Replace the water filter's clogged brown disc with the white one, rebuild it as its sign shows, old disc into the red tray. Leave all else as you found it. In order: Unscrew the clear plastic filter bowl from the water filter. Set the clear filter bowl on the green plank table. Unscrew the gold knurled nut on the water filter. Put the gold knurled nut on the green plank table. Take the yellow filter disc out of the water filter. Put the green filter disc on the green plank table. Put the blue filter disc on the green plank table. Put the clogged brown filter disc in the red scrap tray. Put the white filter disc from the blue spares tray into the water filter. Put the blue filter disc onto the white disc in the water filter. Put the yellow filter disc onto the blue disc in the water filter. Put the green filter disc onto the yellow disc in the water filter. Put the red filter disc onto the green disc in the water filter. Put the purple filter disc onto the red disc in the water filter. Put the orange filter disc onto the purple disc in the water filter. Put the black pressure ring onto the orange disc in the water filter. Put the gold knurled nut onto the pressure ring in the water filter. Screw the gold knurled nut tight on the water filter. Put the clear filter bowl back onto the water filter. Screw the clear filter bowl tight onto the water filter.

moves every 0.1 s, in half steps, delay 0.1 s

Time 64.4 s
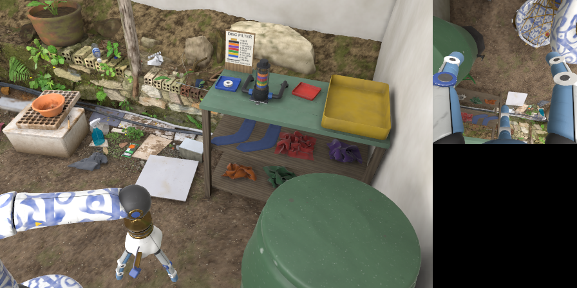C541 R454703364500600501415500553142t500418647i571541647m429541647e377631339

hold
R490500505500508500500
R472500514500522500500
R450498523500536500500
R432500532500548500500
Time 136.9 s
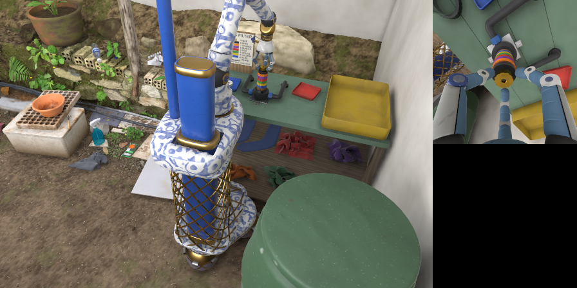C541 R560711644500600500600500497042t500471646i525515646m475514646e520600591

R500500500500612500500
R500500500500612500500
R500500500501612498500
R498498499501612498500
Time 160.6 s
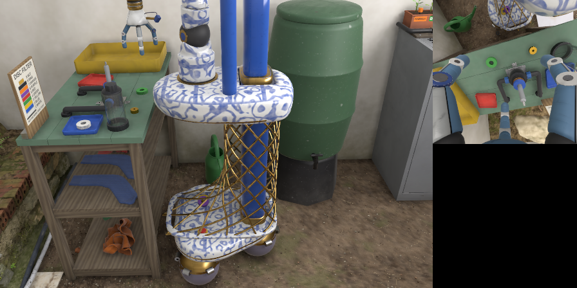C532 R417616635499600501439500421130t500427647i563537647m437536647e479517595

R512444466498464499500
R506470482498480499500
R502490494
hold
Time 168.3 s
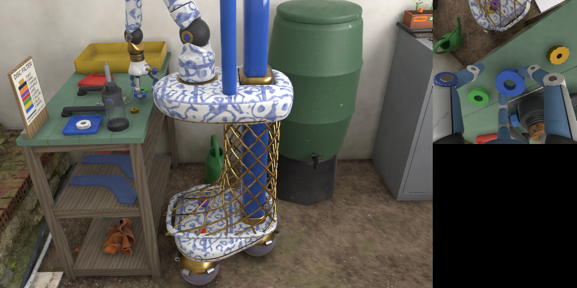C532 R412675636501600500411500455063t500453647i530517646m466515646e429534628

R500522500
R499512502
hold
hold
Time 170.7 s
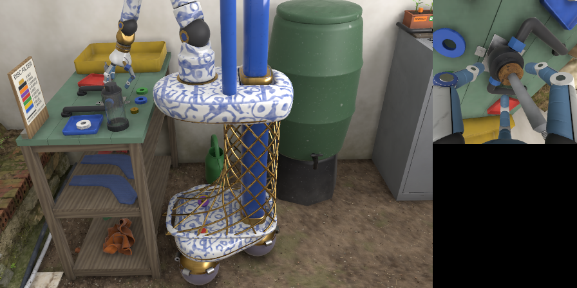C532 R384660634463593501407463503078t500453647i541523646m459523646e441529633

R496530499
R500518500
hold
hold
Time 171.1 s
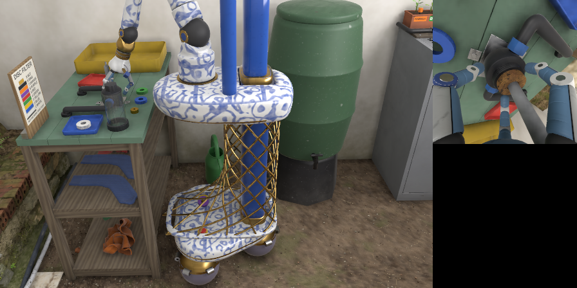C532 R383666634461592501408461503078t500453647i541523646m459523646e438532637

hold
Ri490495500m509495500
hold
Rm509495500
hold
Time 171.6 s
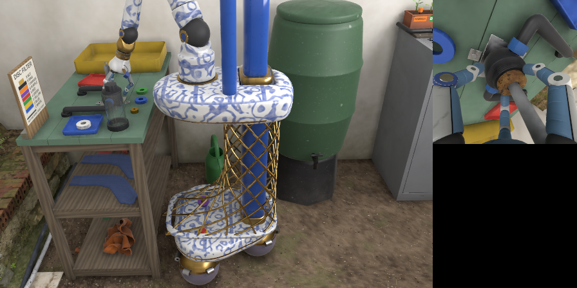C532 R383666634461592501408461502067t500453647i533519647m466520646e438532637

Ri497498500m504498501
Ri496497500m506497501
Ri494497500m508497500
Ri493496499m509496499
Ri491497499m510497498
Ri490497498m509497497
hold
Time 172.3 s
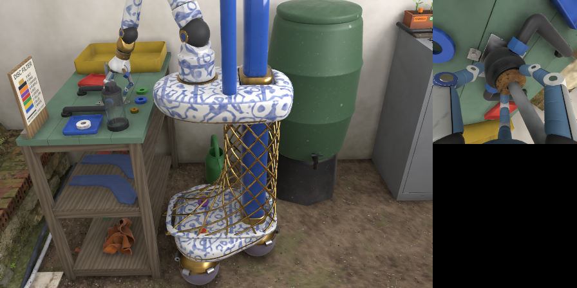C532 R383666634461592501408461503064t500453647i532518647m468518647e438532637

hold
R503482500
R503464500
R503458500500500490500
R500460500499500479500
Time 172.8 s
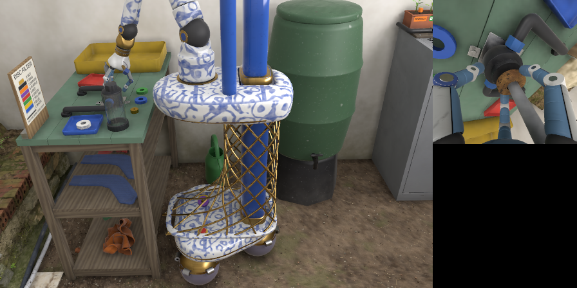C532 R383660634464593501407464502065t500453647i532519648m468519647e441528631

R496462499498500470500
R497464500499500466500
R497466500500500464500
R496468502501502463500
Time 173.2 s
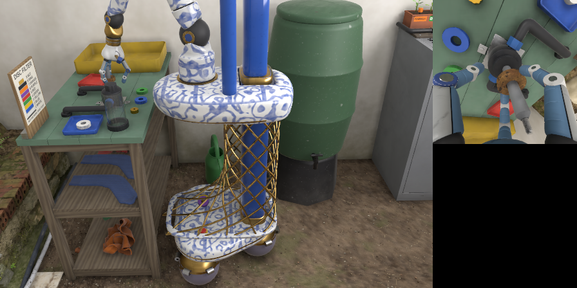C532 R382653634486599499401486502065t500453647i532518647m468518647e437526616

R496470502501502463500
R496472502500500464500
R496470502498500463500
R497466500499500466500
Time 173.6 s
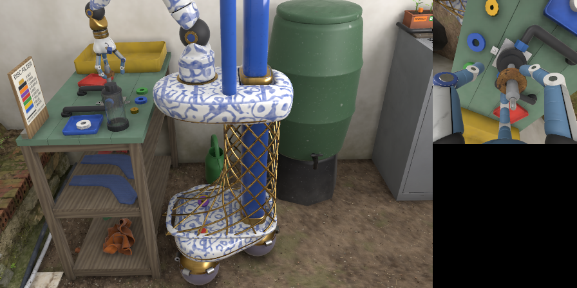C532 R382646634514599499401514503065t500453647i532518648m468518647e430530613

R500456500500500477500i498499498m501499499
R502444501i497499498
R503438500m502499499
R502436501500502500500i494498497m504498499
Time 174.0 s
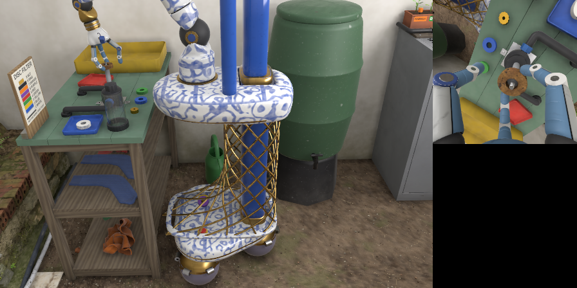C532 R382635634523597499403523503065t500453647i533518646m467518646e431529612

R499436504500510503500i493498498m505498499
R492440514500520503500i492498498m507498499
R475474539501532506500
R457512565501538508500
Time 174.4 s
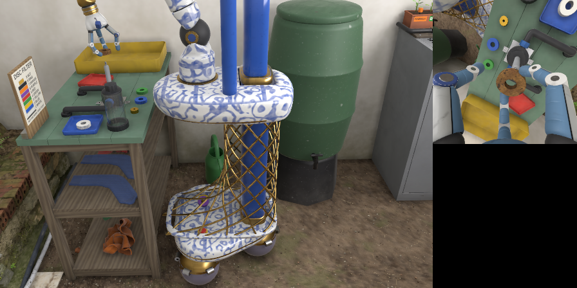C532 R379624638520598496404520517064t500453647i531518645m467517647e435527613

R451536579503540510500
R453546580503538510500
R451548579505536509500
R450548577505536509500
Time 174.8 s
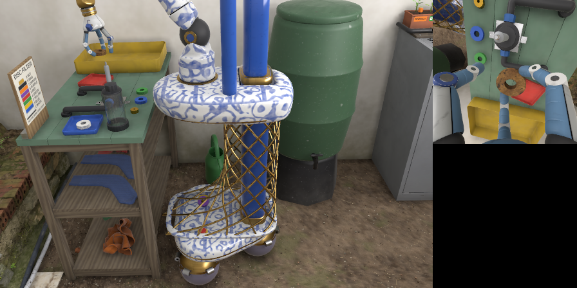C532 R368633655513599493412515544064t500453647i531517645m467517647e423536621

R450548577505536509500
R451548579505536509500
R448548579508536509500
R448548579508536509500
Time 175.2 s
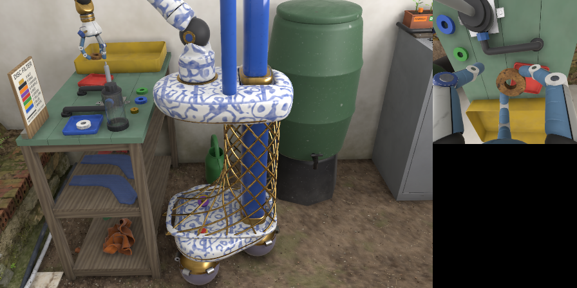C532 R357643672506600494426508567064t500453647i531517645m467517647e413549630

R450546577508536509500
R451546576507536508500
R455540567508532506500
R466532550506522505500
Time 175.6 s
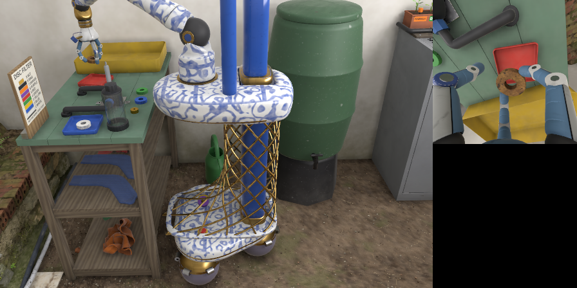C532 R347652688501600498446503584064t500453647i531517645m467517647e406566639

R482516526505512504500
R493506509
hold
hold
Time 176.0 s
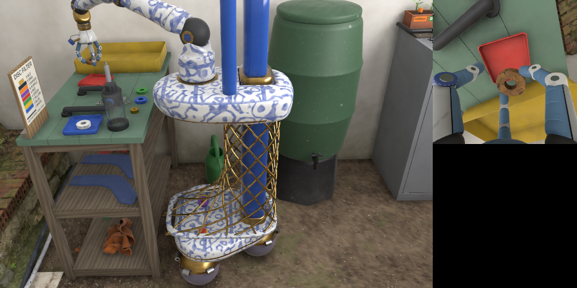C532 R344655692500600500451500587064t500453647i531517645m467517647e405571642

R500526500
R500554500
R500576500
R500580500
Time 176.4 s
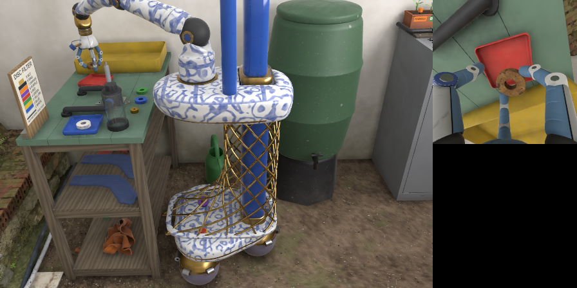C532 R344665692500600500451500587064t500453647i531517645m467517647e404576642

R500566500
R500548500
R500534500
R500524500
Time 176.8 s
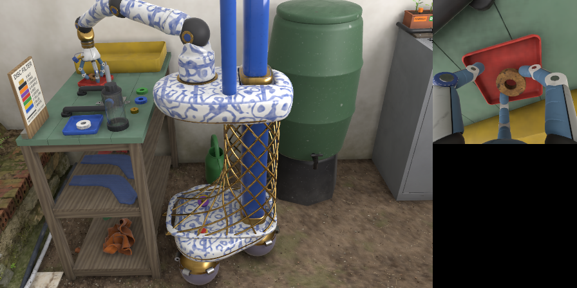C532 R344677692500600500451500587064t500453647i531517645m467517647e402583644

hold
R500502500
hold
hold
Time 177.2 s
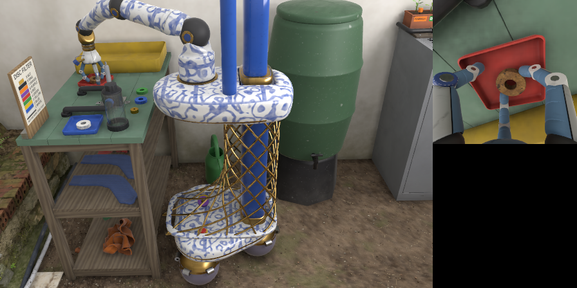C532 R344678692500600500451500587064t500453647i531517645m467517647e402584644

Ri500500501m502501500
Rm501500500
Rt500499500i500501500m499500500
Rt500498500i500500499m499500500
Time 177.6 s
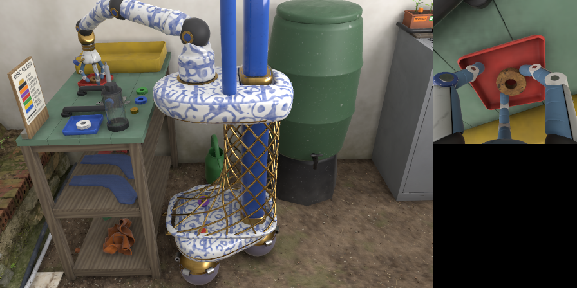C532 R344678692500600500451500587066t500453647i533518646m467517647e402584644

Rt500497500i501501499m498501500
R500494500t500497500m498502500
R500474500500498500500i502502500m497502500
R501450496t500500499i506504501m494505500
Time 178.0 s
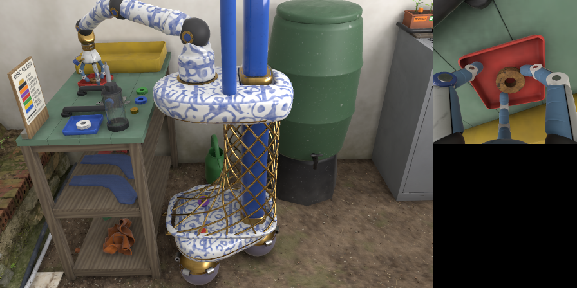C532 R344676692500600500450500587070t500449647i534519645m465519647e402582644

R504432475498496499500t500502500i506504501
R510432452497492498500t500504500
R514454424495492496500i503502500e504428447
R516482406495492496500m499501500
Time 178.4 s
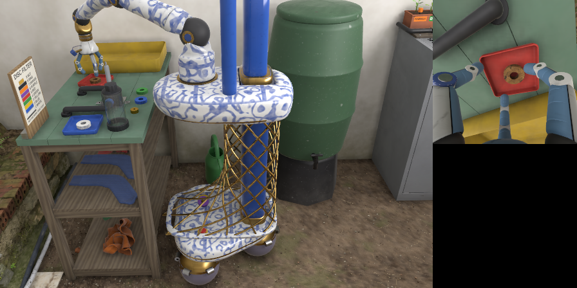C532 R346663682501600498446502584077t500452647i539522646m460523647e404568636

R516494398497492498500
R517496397497494498500
R516494398497494498500
R516496398495492496500
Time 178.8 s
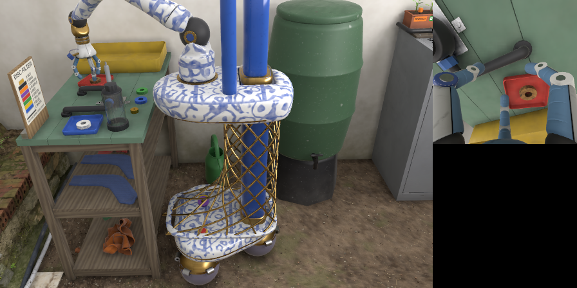C532 R350662659502600497442504581077t500453647i540523646m459523647e406556623

R516496398495492496500
R516494398497494498500
R517494397497494498500
R517496397497492498500
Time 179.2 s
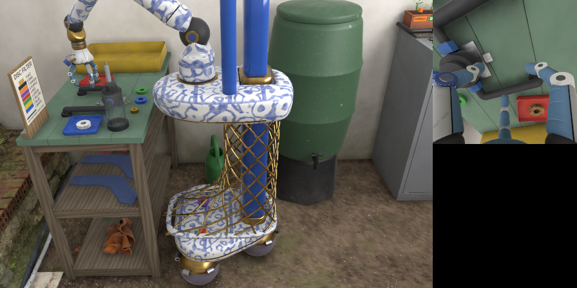C532 R354661637504600495438506578077t500453647i540523646m459523647e409548612

R516496398495492496500
R516494398495492496500
R516494398497494498500
R516496398497494498500
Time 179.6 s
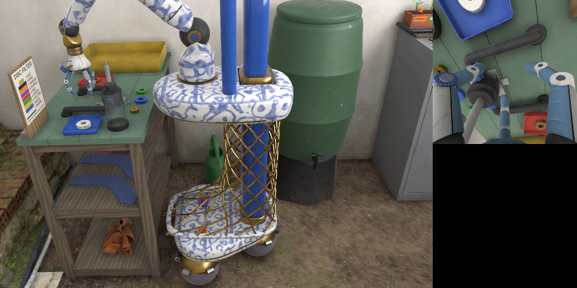C532 R357660614506600493434509574077t500453647i540523646m459523647e412543602

R516496398497492498500
R516494398497492498500
R517494397497494498500
R517496401497494498500
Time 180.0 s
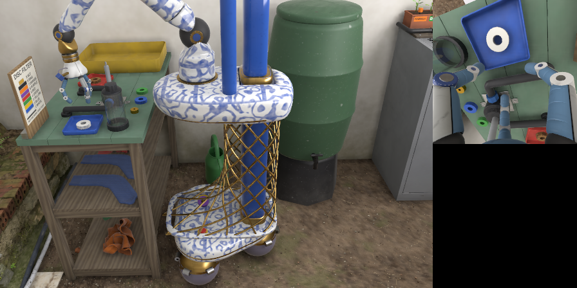C532 R361659592508599492430511570077t500453647i540523646m459523647e416541592

R514496417497494498500
R509496436497496498500
R504498465
R501500488498498499500
